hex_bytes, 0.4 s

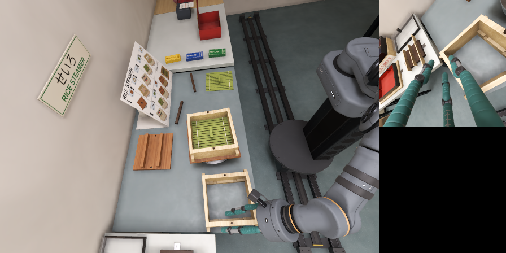R 29 681 20, -71 71 -3, -5 0 100, 47. Base. Camera 813, -13 85 51, 99 16 0

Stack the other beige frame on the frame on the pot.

6C37F69618197FD81CA1F800800800
